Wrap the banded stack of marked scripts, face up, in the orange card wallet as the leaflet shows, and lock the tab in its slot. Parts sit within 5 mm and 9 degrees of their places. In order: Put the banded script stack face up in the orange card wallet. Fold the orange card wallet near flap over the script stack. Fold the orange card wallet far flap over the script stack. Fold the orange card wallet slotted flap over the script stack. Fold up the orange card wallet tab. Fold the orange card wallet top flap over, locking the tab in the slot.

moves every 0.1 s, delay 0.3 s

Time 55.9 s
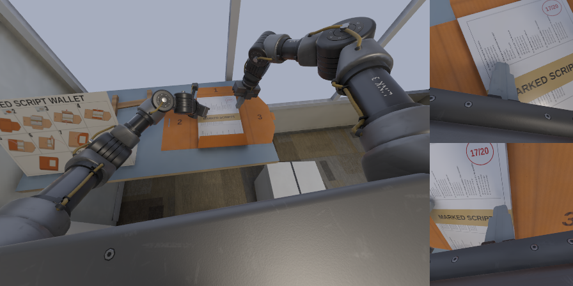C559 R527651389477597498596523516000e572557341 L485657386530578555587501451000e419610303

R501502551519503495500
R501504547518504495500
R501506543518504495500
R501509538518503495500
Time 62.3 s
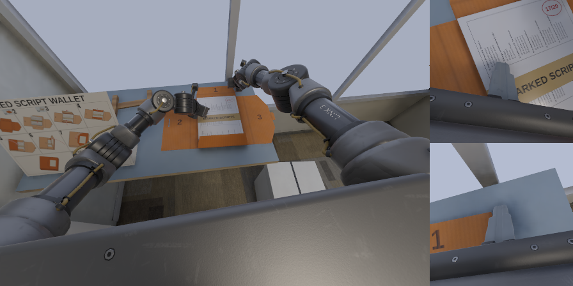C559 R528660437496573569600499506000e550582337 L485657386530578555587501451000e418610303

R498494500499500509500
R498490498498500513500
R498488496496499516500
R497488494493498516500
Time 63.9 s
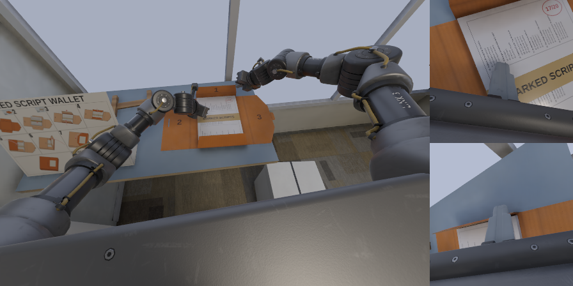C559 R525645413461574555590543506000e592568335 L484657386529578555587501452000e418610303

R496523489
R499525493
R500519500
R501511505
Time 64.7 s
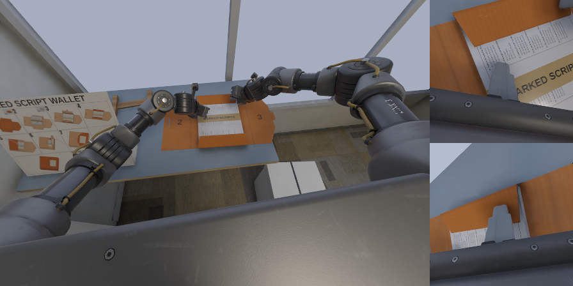C559 R521655406460574554590544507000e592574334 L485657386530578555587501451000e419610303

hold
hold
R502509503 L500502497
R501511503 L498494493497501501500
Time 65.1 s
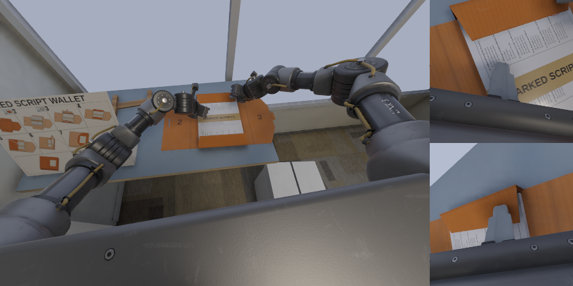C559 R521655409460574554589544507000e590574335 L485657386530578555587501451000e419610303

R502511503 L493486484495506503500e496497502
R502510503 L488481476493511506500
L482487468491514508500
L480493464491515508500e485485507
L478499461490515509500e478481507
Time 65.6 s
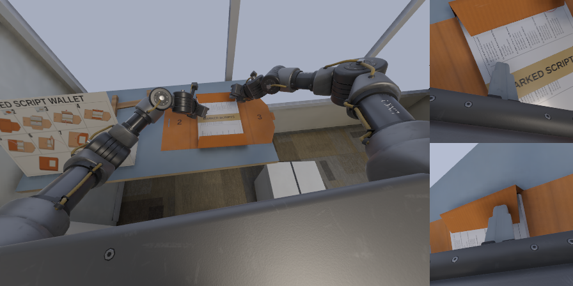C559 R520655409459573554589545507000e589575335 L483653381531581550584501446000e416609304

L477501460490515509500e473472509
L476502460490516509500e468464510
L477503460490515509500e469461510
L477503460490515509500e475463509
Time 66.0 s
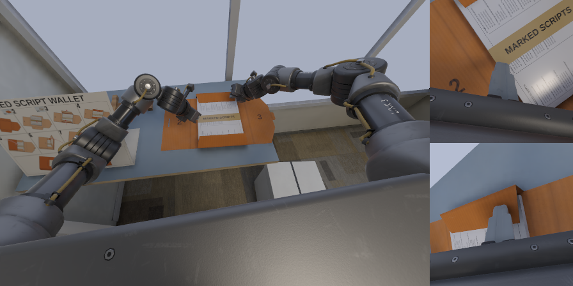C559 R520655409459573554589545507000e589575334 L475650365529589534571503430000e408602306

L478503462490515509500e480466507
L479504465490515508500e486470506
L480506467490515508500e491473506
L483510471490516509500e498479506
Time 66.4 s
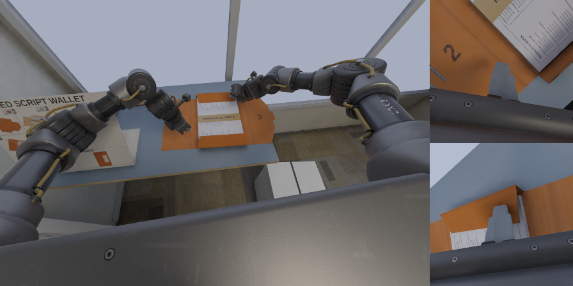C559 R520655409459573555589545507000e589575334 L467650350524595519556503418000e399590309

L485512476490516509500e505484507
L488514481490515508500e511486509
L490516486490515508500e515486510
L493516491491515509500e523486512
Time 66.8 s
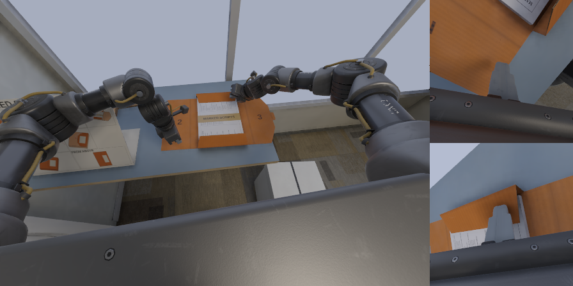C559 R521655410459573555589545507000e590575334 L459652337515599503538498407000e395580311

L495514495492514508500e526487512
L497511497494509505500e518491508
L498508499e507496503
L499505500e502499501
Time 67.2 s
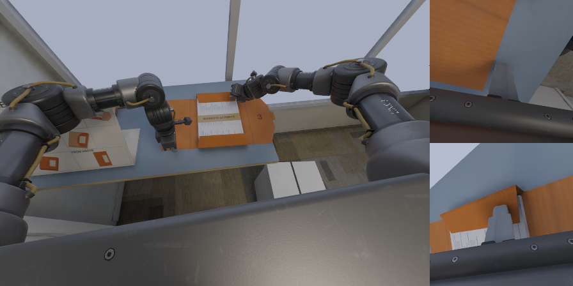C559 R521655409459573555589545507000e590575334 L454659329500599487515487402000e404573316

L499504501500500500500
hold
hold
R502512501 L499502504
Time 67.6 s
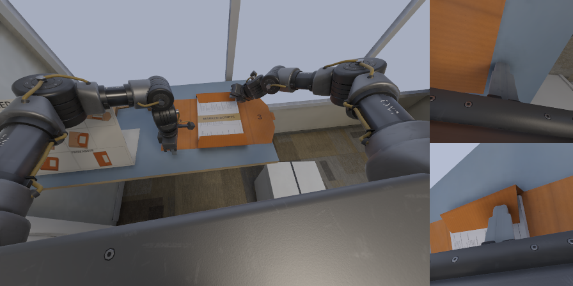C559 R520655410459573555589545507000e589575334 L454661329496599484510484402000e406572317

R502514501 L499501507e503493502
L499501510e505491503
L499501510e503491502
L500501507503500500500e499491501
L500499505507500499500e490491498
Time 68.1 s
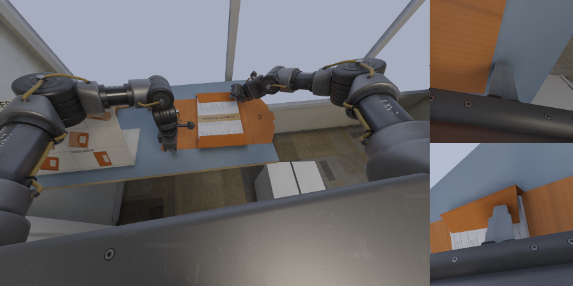C559 R521656410459573555589545507000e589575335 L454661330496599484510485402000e407569318

L500497505512499496500e482490496
L500496504515499494500e475491493
L501494504517500494500e473495491
L501493504518501494500e476500490
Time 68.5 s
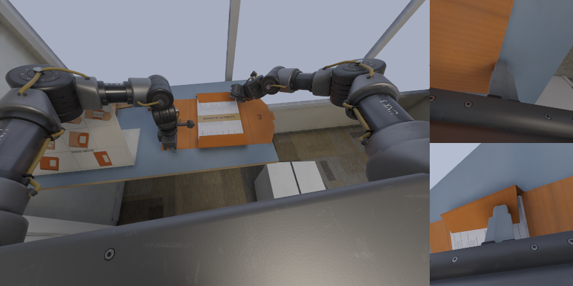C559 R520656410459573555589545507000e589575335 L453661331496599488510489401000e406567319

L502493505518503496500
L502493505516505499500
L502495504510504500500
hold
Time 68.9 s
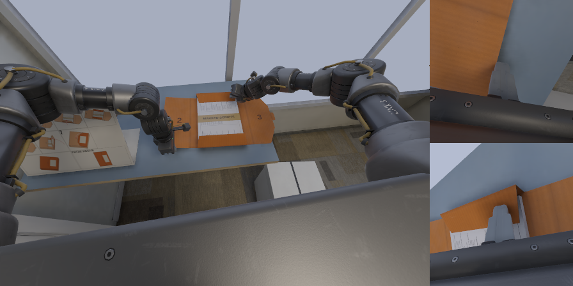C559 R521656410459573555589545507000e589575335 L453658332506599515509514401000e394565315

hold
hold
L501498504505505502500
L501494505510511504500
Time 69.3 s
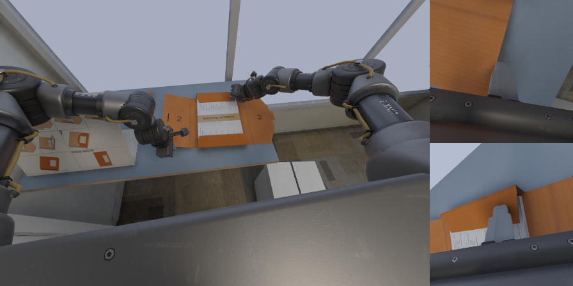C559 R520656410459573555589545507000e589575335 L454656332507596526505526404000e393565314

L503490506513514506500
L504488506512513505500
L508486506508509501500
L511484506504505497500
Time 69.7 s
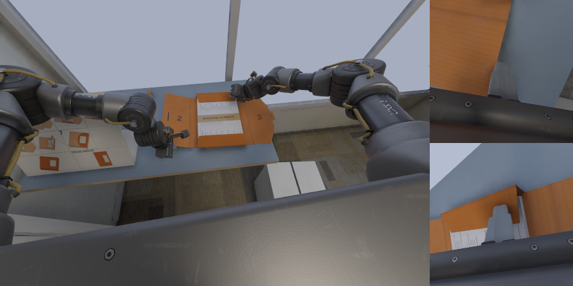C559 R521656410459573555589545507000e589575335 L454654333507594534494535406000e394564315

L515483506501504493500
L518484506501504493500
L520486507501506496500
L521488507502509499500
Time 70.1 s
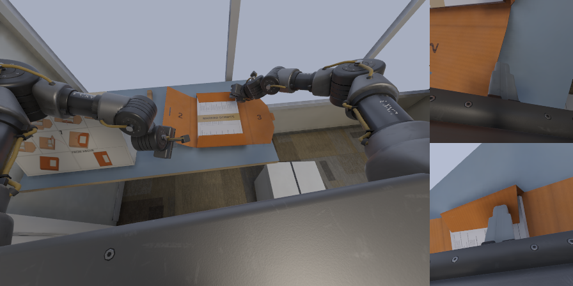C559 R521656410459573555589545507000e589575335 L457649333510590543484544412000e394562315

L520492507502513503500
L517495507503516506500
L514498507504517508500
L512500507504517509500e516493507
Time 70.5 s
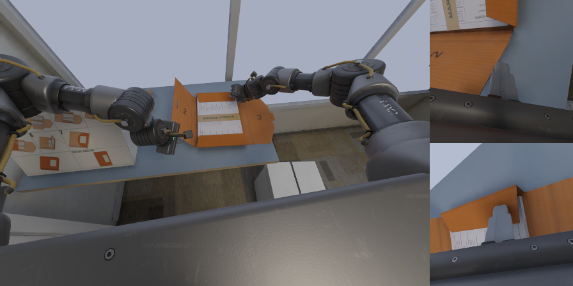C559 R521656410459573555589545507000e589575335 L465642334519588542476546415000e395558316

L510501507504517509500e514493506
L508502507503517509500
L507502507503517508500
L507502507504517508500
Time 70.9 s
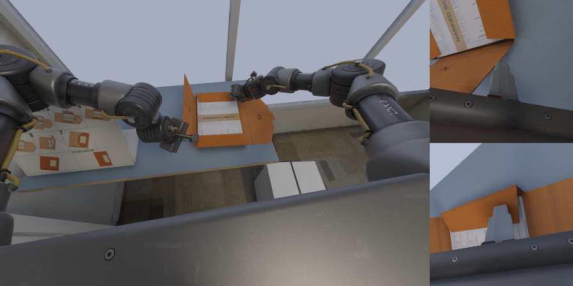C559 R521656410459573556589545507000e589576335 L470640335520588543455547424000e400556318

L506502506504517508500
L506503506504517509500
L507503506503517509500
L507503506503517509500
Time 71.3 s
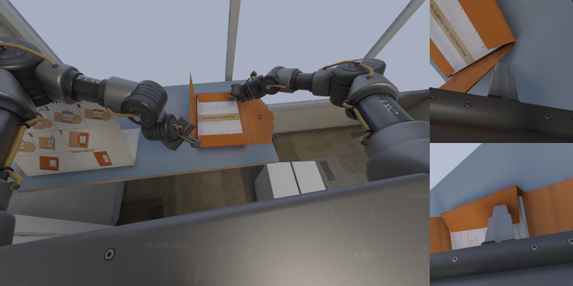C559 R521655410459572555589545507000e589575335 L473640336520588543430543443000e404554319

L505502506504517508500
L504501506504516508500
L502497510505512507500
L501493516506507506500
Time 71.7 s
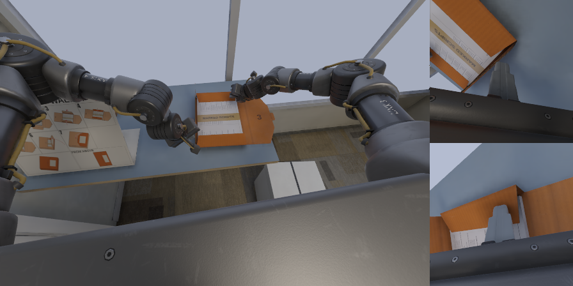C559 R520655410459573555589545507000e589575335 L475640337520588542416537461000e407553320

L502492524507504504500
L505494531507504504500
L509499536507504504500
L513503537507504504500e517501505
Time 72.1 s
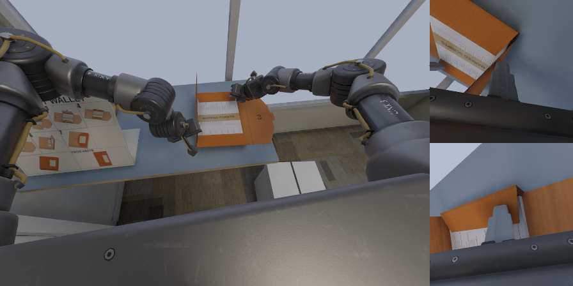C559 R520655410459573555589545507000e589575334 L476638340519587546407531480000e409551320

L521503536507504504500e530492506
L530501534507504503500e543482506
L530507525505502502500e541489504
R500514499 L523515512e531502503
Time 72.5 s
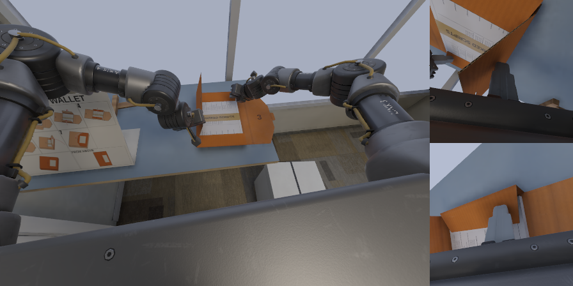C559 R521655410459573556589545507000e590575335 L480637354516583554404526489000e417549322

L516521505501500499500e522509502
L512521503e517511502
L510520502e514511502
L507518502e511509501
